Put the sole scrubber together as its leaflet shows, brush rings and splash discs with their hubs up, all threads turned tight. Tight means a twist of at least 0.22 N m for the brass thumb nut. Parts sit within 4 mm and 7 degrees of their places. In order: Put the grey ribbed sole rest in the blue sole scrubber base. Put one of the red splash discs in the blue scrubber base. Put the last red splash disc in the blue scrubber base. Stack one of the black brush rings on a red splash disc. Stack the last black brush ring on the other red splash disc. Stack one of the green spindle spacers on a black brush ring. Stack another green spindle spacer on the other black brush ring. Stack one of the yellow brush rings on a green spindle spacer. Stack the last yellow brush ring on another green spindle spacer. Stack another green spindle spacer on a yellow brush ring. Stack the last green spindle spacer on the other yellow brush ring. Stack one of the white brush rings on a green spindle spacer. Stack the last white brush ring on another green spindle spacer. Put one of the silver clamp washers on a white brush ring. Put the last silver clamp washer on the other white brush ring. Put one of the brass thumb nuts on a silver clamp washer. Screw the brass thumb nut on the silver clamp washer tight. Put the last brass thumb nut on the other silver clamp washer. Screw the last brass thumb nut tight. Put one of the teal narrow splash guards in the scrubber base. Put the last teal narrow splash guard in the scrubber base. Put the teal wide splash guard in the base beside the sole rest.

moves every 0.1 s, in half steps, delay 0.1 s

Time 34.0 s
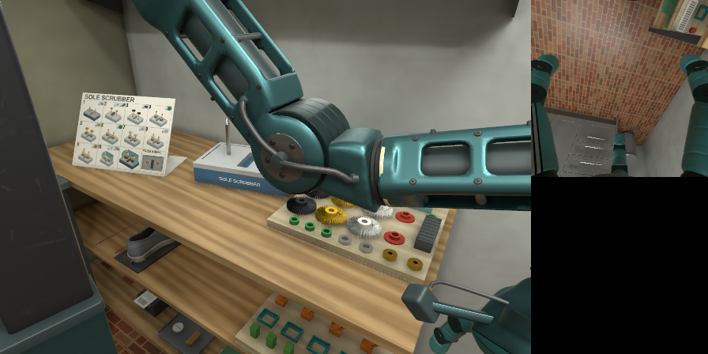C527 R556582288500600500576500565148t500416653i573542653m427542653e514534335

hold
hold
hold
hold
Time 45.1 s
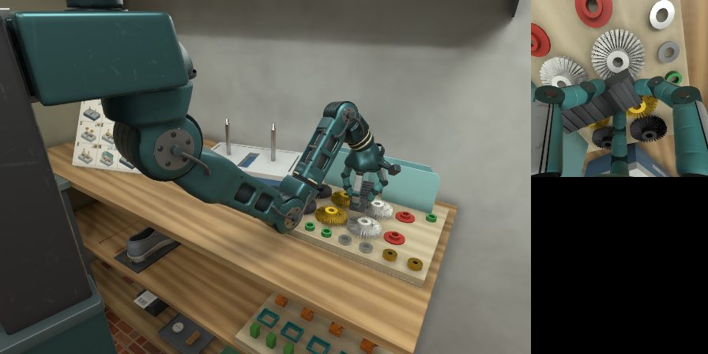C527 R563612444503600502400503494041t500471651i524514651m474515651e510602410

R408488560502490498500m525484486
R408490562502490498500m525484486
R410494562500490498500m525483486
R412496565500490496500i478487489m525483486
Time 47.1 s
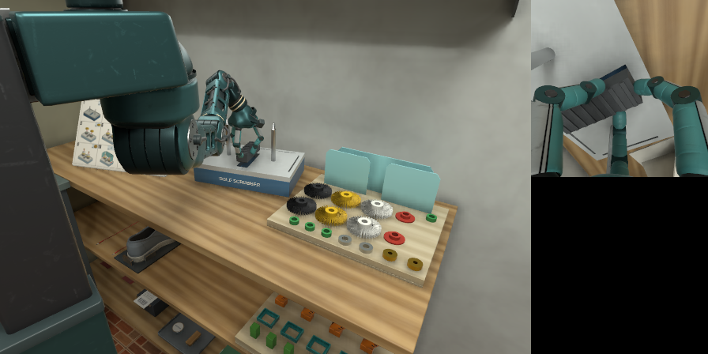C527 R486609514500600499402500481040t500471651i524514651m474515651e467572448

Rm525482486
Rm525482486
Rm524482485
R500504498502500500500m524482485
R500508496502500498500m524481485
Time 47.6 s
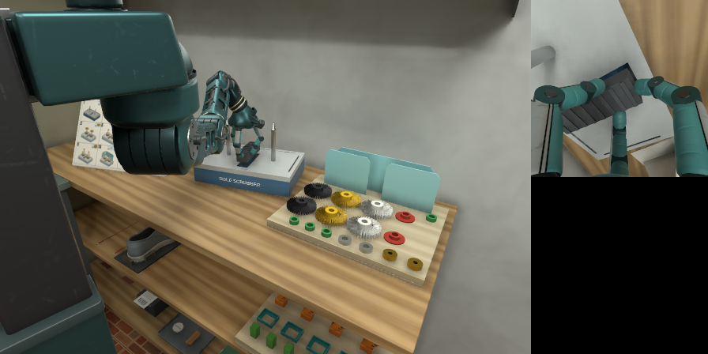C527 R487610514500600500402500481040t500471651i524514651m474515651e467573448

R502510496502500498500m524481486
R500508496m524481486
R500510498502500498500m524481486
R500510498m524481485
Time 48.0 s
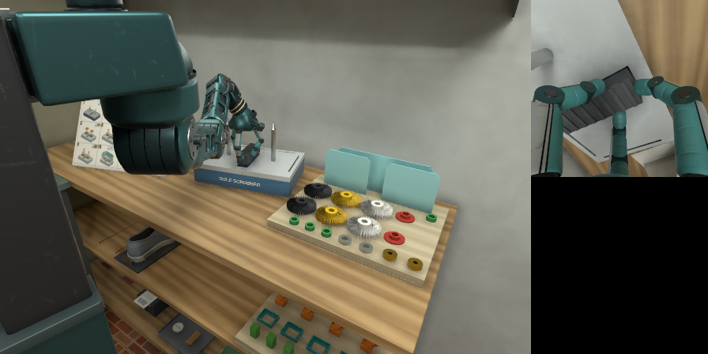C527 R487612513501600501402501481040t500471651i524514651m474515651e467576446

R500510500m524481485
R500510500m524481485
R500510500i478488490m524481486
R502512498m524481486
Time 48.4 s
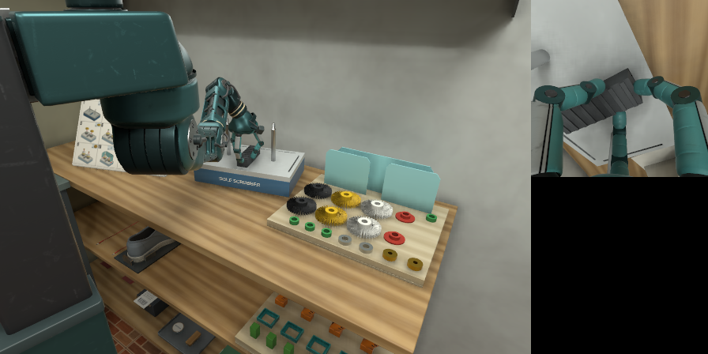C527 R486614513501600502402502481040t500471651i524514651m474515651e467577446

R504514498m524481486
R504512498m524481485
R502510498m524481485
R502508498m524481485
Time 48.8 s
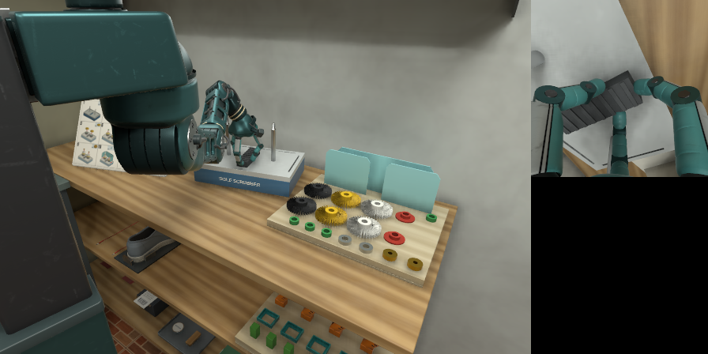C527 R486617513501600502402502481040t500472651i524514651m474515651e467578445

Rm524481485
Ri479488490m524480485
Rm524480485
Rt499519492i481489491m523483487
Rt500509497i491495497m511491496
Rt500499500i500500501m500500501
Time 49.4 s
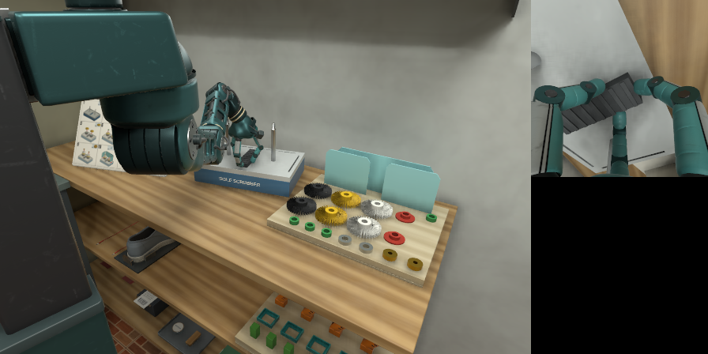C527 R486618513501600502402502481041t500471651i524514651m474515651e467578445

Rt500499500i501500500m499500500
Rt500498500i501501500m499500500
Rt500498500i502501499m499500499
Rt500496500i503502500m498501499
Rt500493500i507504500m495503499
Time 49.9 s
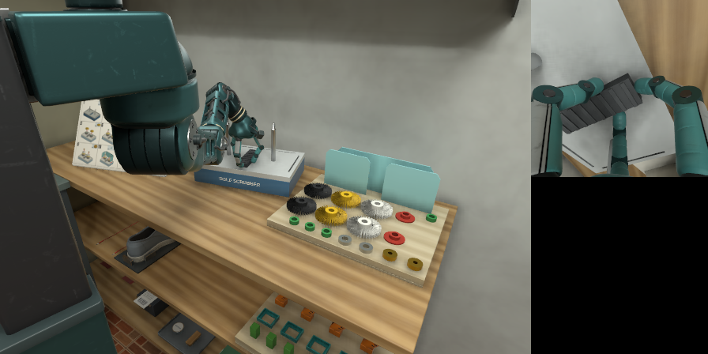C527 R487618513501600502402502481047t500468652i526515651m471517652e467578445

Ri507504501m494504500
Rt500495501
Rm498501501
R500484500
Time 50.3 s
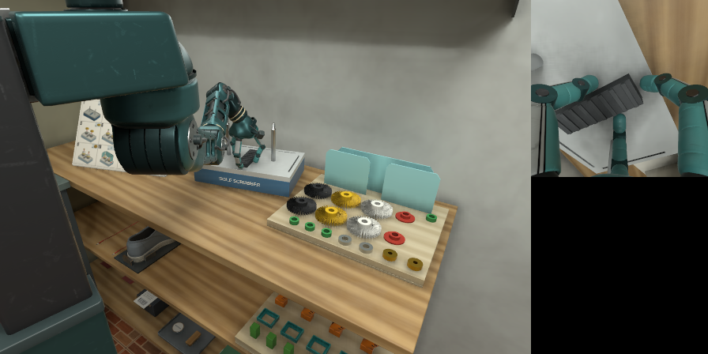C527 R487618513501600502402502481061t500462652i533519652m465520652e467578445

R500464500t500501500i500500501
R513456493498502502500t500507500i495497500m505497500
R532462483496504504500t500512500i490494500m510494500
R557478471494504503500m510494500
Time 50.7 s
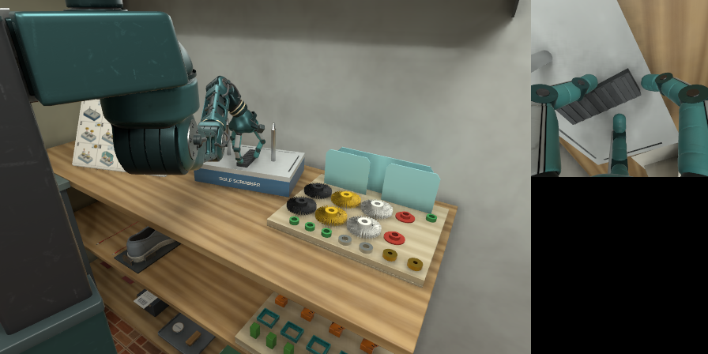C527 R489610512501600501402501482056t500464653i531518652m467519652e469575446

R580496461492506503500i496498500m504498500
R592512456490508505500i497498500m504498500
R594518458488506505500t500504499i496498499m504498499
R596514458486506503500t500501500i500500501m501500500
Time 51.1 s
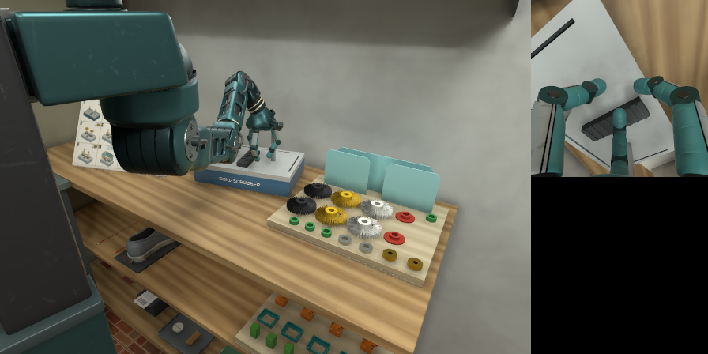C527 R506610503497600495401496487040t500473653i524514652m475515652e480577444

R596504460484508501500i499500500m501499500
R597490468484506499500
R598476477486504497500t500499500
R598470481492502497500
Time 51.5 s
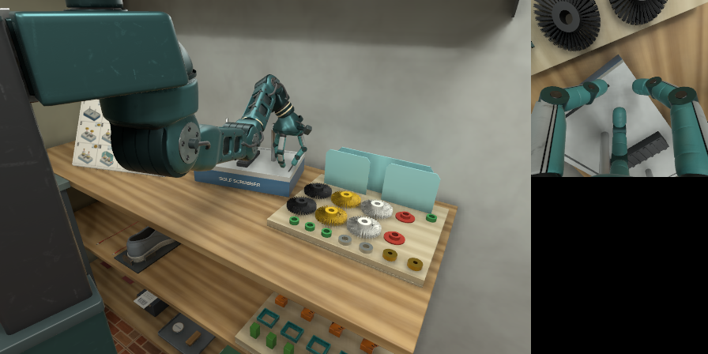C527 R528610495496598483400495492036t500474653i523513652m476514652e493568444

R598472477496500498500
R597478468
R594484458
R593492450500500500500
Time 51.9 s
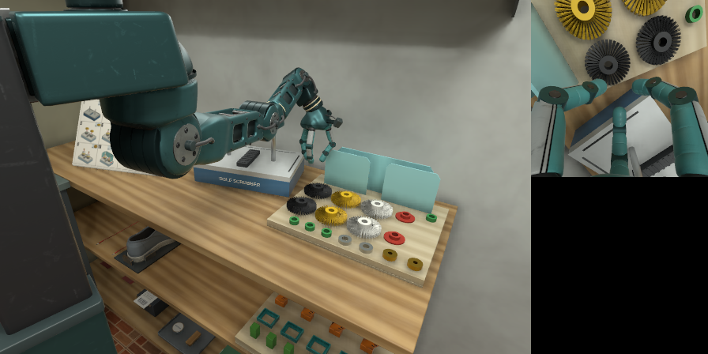C527 R549605489497598480400495493037t500473652i523513652m477514652e505559441

R591496446
R587498445500498500500
R583502445502496500500
R568506458504492498500
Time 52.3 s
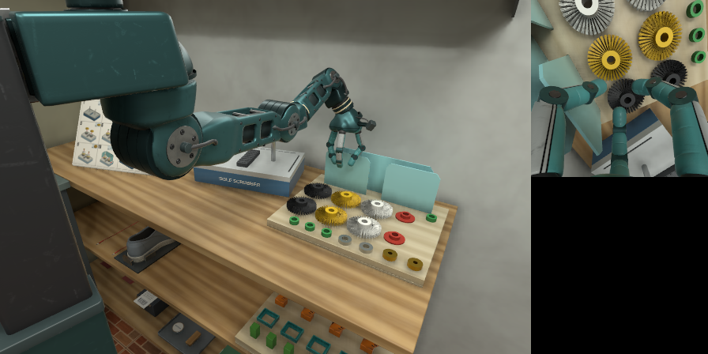C527 R569604477496598480400494492037t500473652i523513652m477514652e516559434

R549512472504488496500
R528518476507486495500
R513524467510484495500
R517532449512484495500
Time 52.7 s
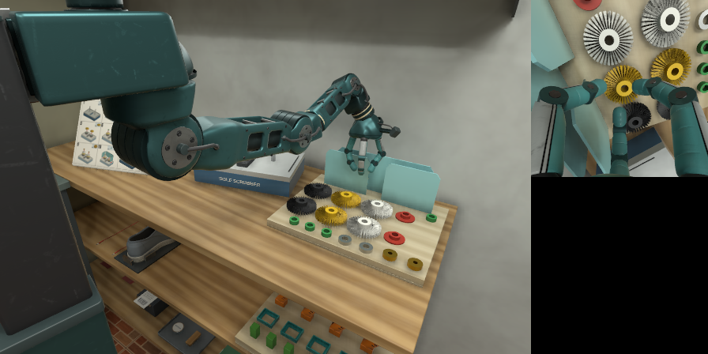C527 R578607470500599484402498482037t500473652i523513652m477514652e518572427

R538536431514486497500
R562538433514490501500
R579540447512492503500
R586538459508492505500
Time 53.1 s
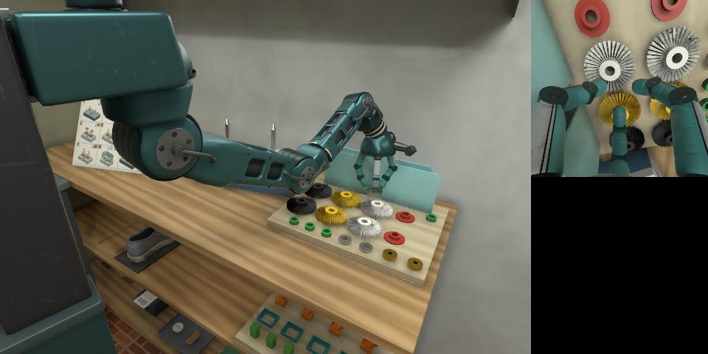C527 R588615456503600494404501473037t500473652i523513652m477514652e524582415

R585534469508492503500
R572524478506494501500
R554514485506496501500
R531504493504498500500
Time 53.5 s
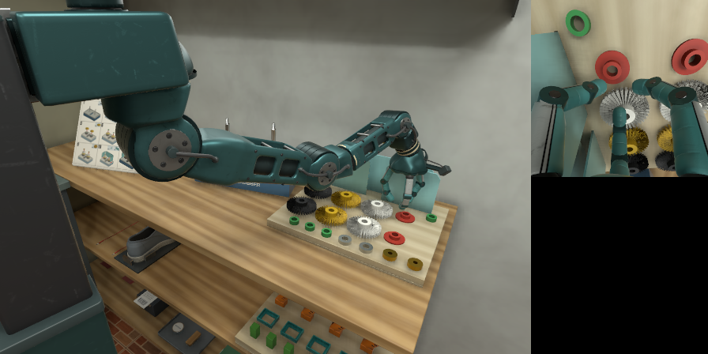C527 R605622450500600499405500468037t500473652i523513652m477514652e533571410

R512500499
hold
hold
hold
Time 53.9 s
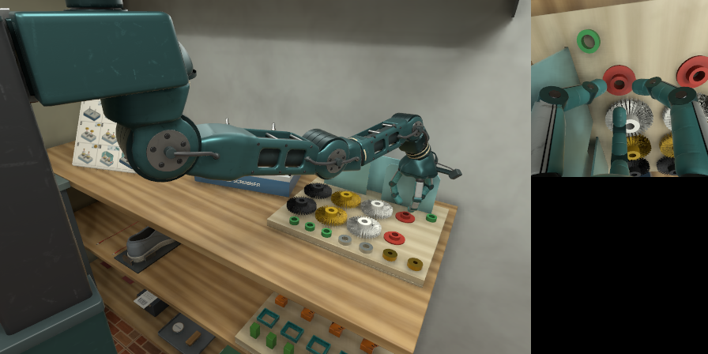C527 R607622449500600500405500467037t500473652i523513652m477514652e534568409

hold
R498514502
R496528502
R498534502
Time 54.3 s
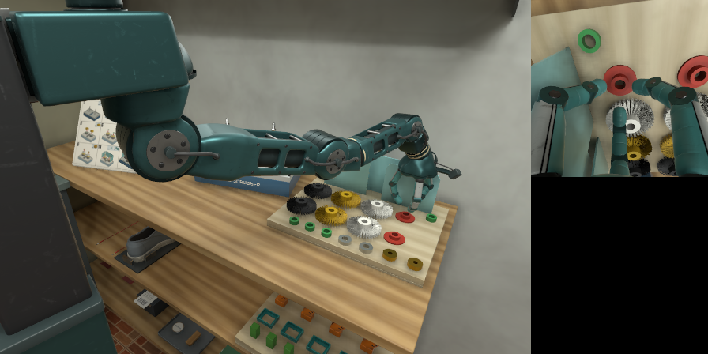C527 R607624450500600500405500467037t500473652i523513652m477514652e534569409

R500534502
R500526500
R500518500
R500510500
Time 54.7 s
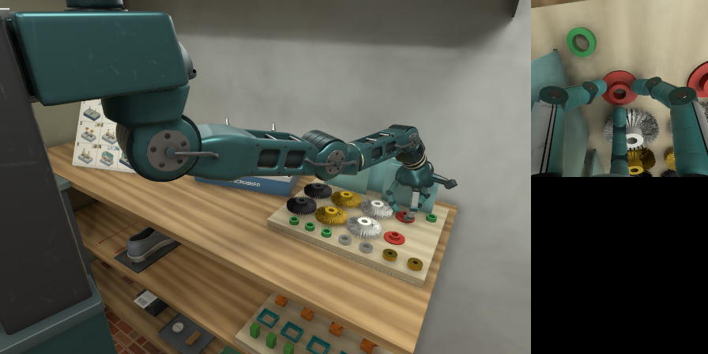C527 R607631450500600500405500467037t500473652i523513652m477513652e534568410

hold
hold
R500504500t500503500i499499501m502499500
Rt500505500i497498501m504498500
Rt500505500m501500500
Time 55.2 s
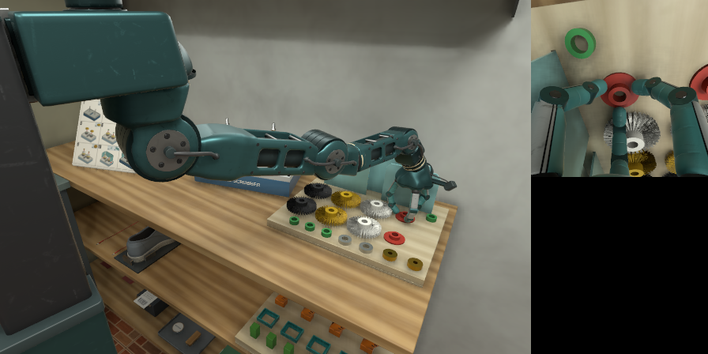C527 R607631450500600500405500467035t500475653i522513652m477513653e534568410

R500506500t500501500i496498500
Rt500500499i495497500m500500499
Rt500510496i490494495m512493495
Rt500519492i481489489m523487489
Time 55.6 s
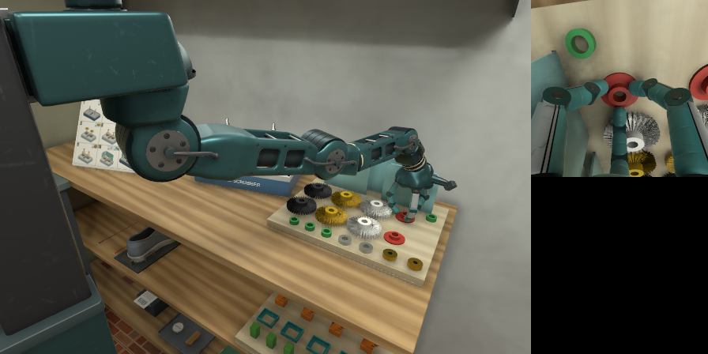C527 R607631450500600500405500467032t500475653i518510652m476514653e534568410

Rt500525488i474485483m530482482
Ri475486484
hold
hold
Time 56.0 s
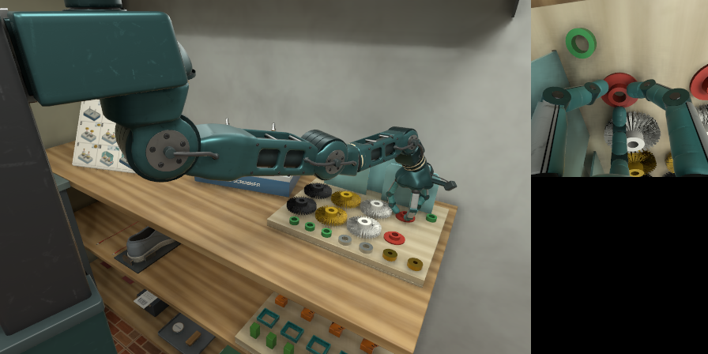C527 R607631450500600500405500467030t500475653i516510651m477513653e534569410

R496482498498500502500
R493458493497502506500
R481432490493508511500i482489488m523486485
R467418489490510517500t500506498i493496497m509495496
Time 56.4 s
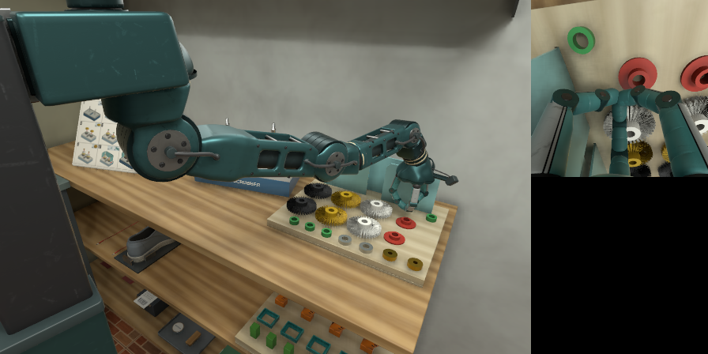C527 R605623448496600498405495470000t500492646i504502644m493504645e534568410

R453414510490506517500t500490507i512507509m490506508
R458434524493502511500t500493505i507504506m494503505
R476470518t500491505i511506507m492505506
R493494505
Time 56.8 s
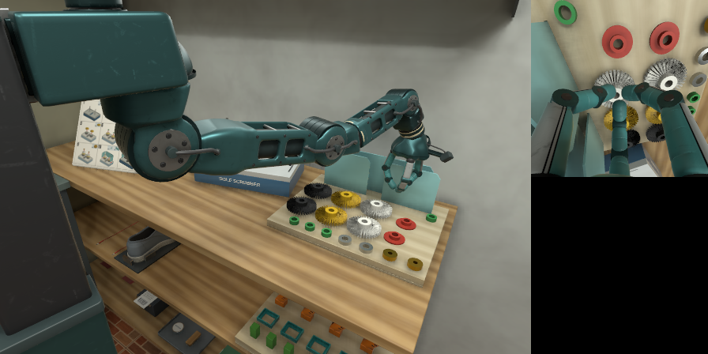C527 R597609451488599494405487473013t500484652i512507651m487508651e534562414

Rt500497501m497502502
hold
hold
R507514489502502496500
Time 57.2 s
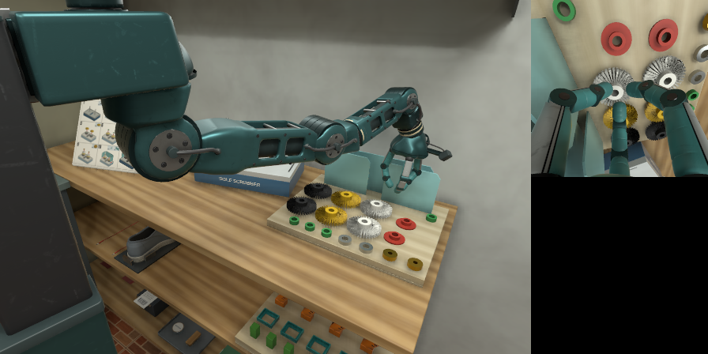C527 R597609451487599494405486473020t500481653i516509653m484509653e534561414

R514530475505504490500t500494500i505503500m495503500
R523544464505506488500t500492500i507504500m493504500
R530548460505506486500
R525542466505504486500
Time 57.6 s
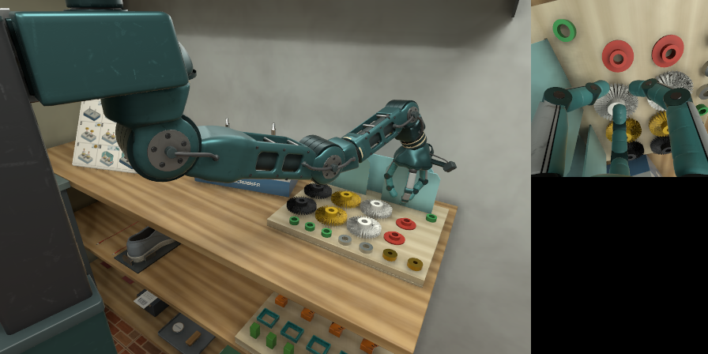C527 R602618444496600498403495476033t500474653i521512653m479512653e533575408

R516530475505502490500
R509516489
hold
hold
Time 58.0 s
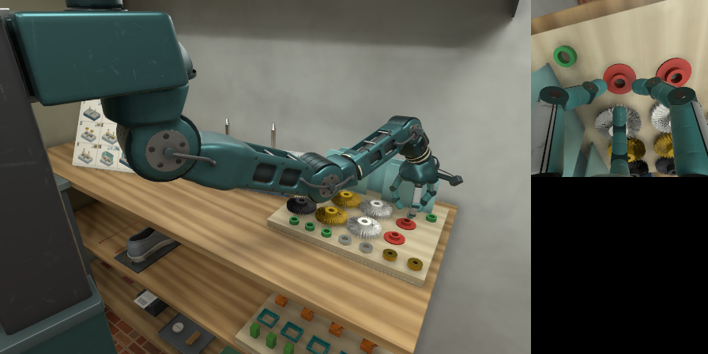C527 R605622441500600500403500477036t500473653i523513653m477513653e532580405

hold
R498514500
R498528500
R498536500
R500532502
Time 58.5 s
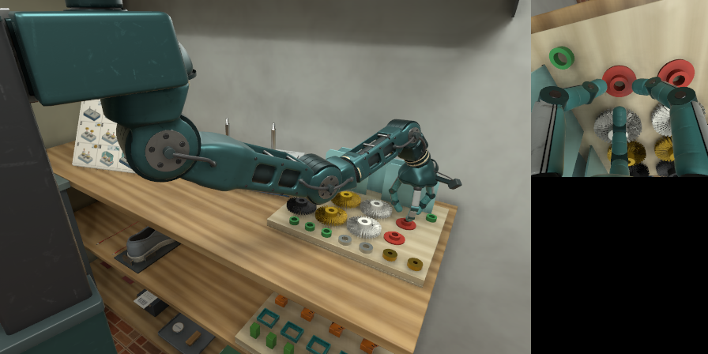C527 R604626441500600500403500477036t500473653i523513653m477513653e531581405

R500528500
R500520500
R500510500
hold
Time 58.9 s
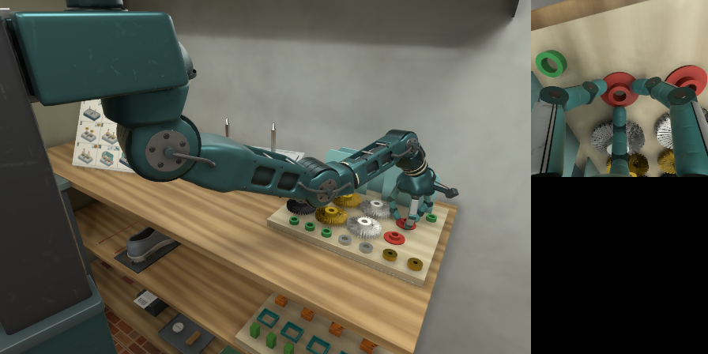C527 R604631441500600500403500477036t500473653i523513653m477513652e531582405

hold
Rt500503500i497499500m502499500
Rt500505500i496497500m504498500
Rt500505500
Rt500501500i496497500m504498500
Rt500504498i496498498m504498498
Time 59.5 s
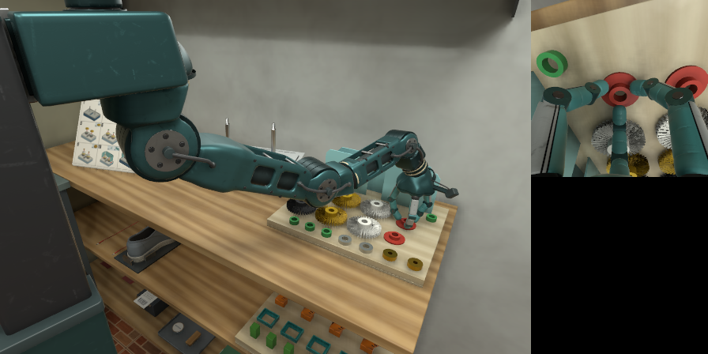C527 R605631441500600500403500477029t500477653i520511653m480511652e531582405

Rt500506497i493496497m506496497
R498506500
Rt500505498i493496497m506496497
Rt500505499i492496497m507496497
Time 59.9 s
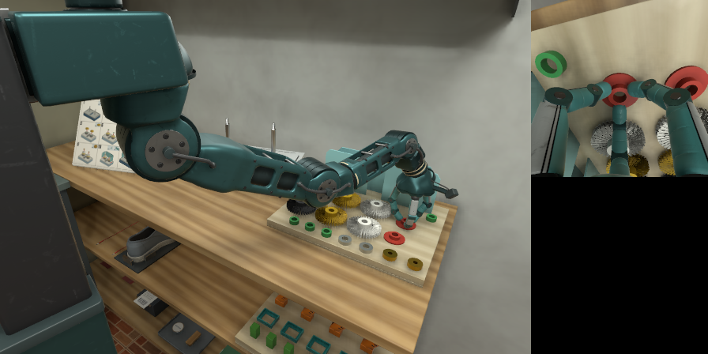C527 R604631441500600500403500477023t500480651i517510651m483510651e530583405

Rt500506498i491495496m508495496
Rt500507498i490495496m509495496
R498500500t500508497i489494495m510494495
R496484504i488493495m511494495
R489462509t500509496i487493494m512493494
R469448527498496502500t500510496i486492493m513493494
R448446546494494503500t500511495i485492492m514492493
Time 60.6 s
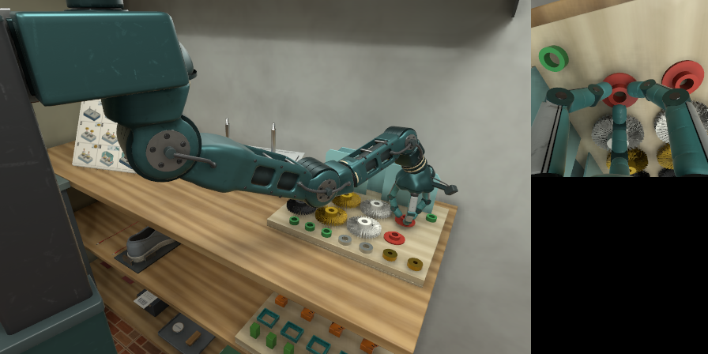C527 R603626443500600500403500477022t500480651i517510652m483510651e529582407

R437442559492492505500i484491491m515492492
R434440562493490507500t500512494i483491490m515491491
R438438563493490509500t500513494i482490490m516491491
R442438565491490509500t500514493i481490489m517490490
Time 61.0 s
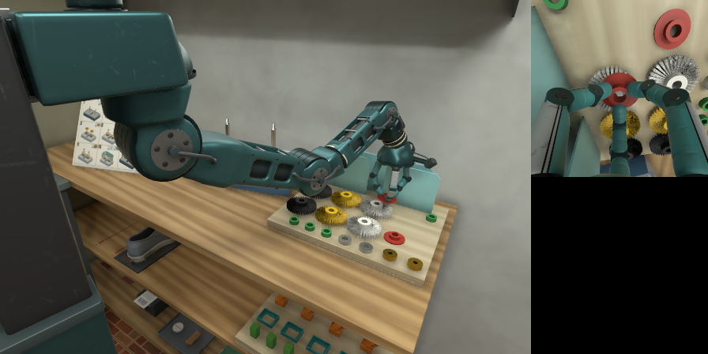C527 R589613456496600495405495471022t500481651i517510651m484509651e526577417

R445442573491488509500t500515493i480489489m518490490
R445450577493488509500i480489488
R441452579495488508500
R437456577497486506500
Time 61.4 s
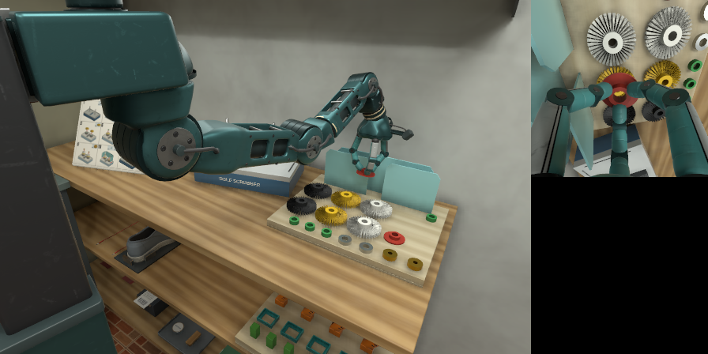C527 R576601472490599488408486463021t500481651i517510651m484509651e521560428

R433458572500484504500
R428460568504484502500
R424464566506484501500
R424466566506484499500
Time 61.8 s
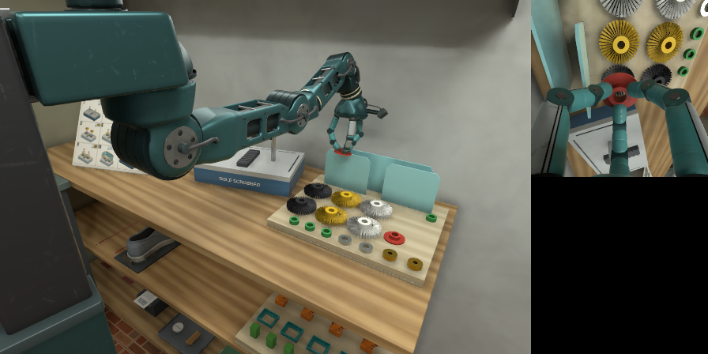C527 R561592488489599487414484452021t500481651i517510651m484509651e513551437

R422466565506484499500
R420466563506482499500
R418466561506482499500
R417466559508482499500
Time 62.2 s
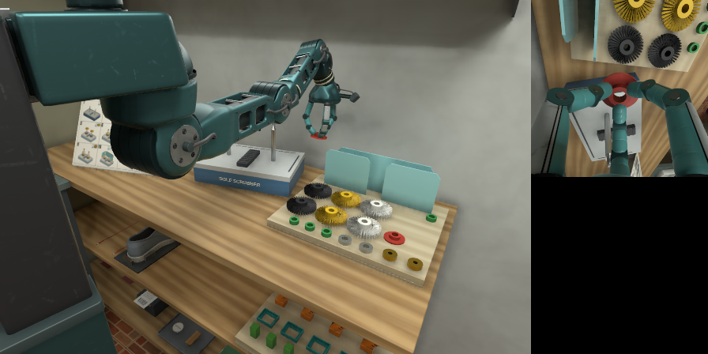C527 R544585502492599490421488441021t500481651i517510651m484509651e503546443

R415466557510482497500
R413468555508482495500
R413478553508482495500
R418488547508480495500
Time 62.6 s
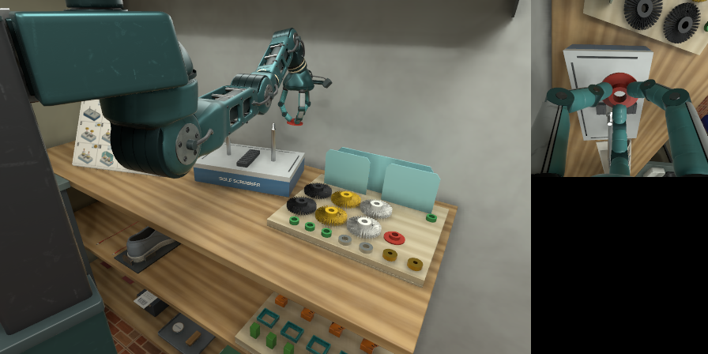C527 R525578515496600496429494430021t500481651i517510651m484509651e492544448

R435506532506484497500
R458516520506488497500m517491491
R481514508
hold
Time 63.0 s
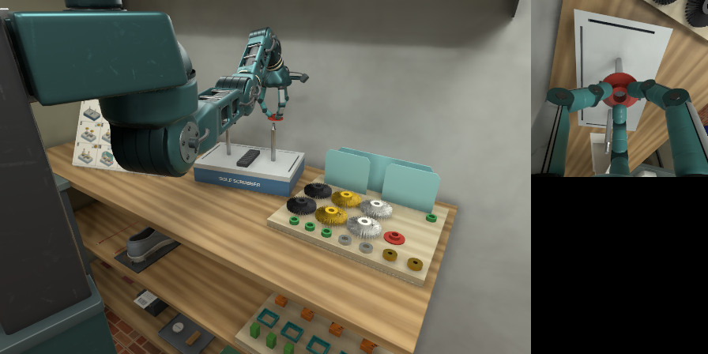C527 R512579522500600500438500422021t500481651i517510651m484509651e486549450

hold
hold
hold
R500514498
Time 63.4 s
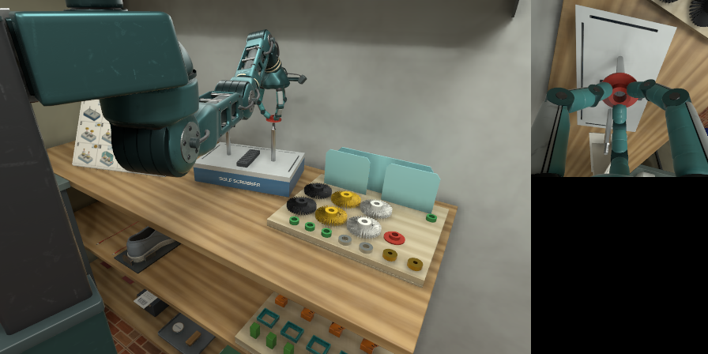C527 R512579521500600500437500422021t500481651i517510651m484509651e486549450

R500530498i480489489m518491491
R502538498i480489489m518491491
R502540498i480489489m518491491
R500552498i481489489m517492491
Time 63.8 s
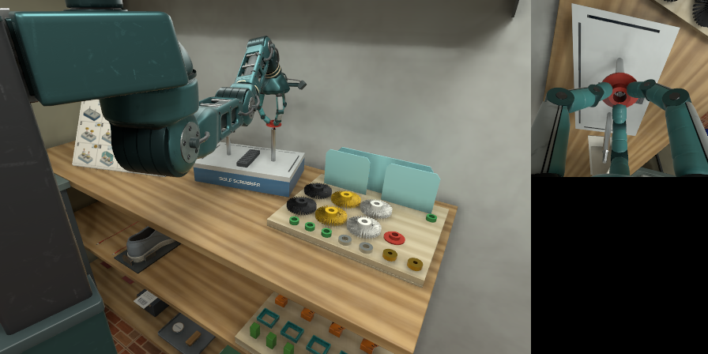C527 R512586521500600500437500422021t500481651i517510651m484509651e486556449

R500564500t500514493i481490489m517492491
R500576500i481490489m517492491
R502580500i481490489m516492491
R500566500i482490489m516492491
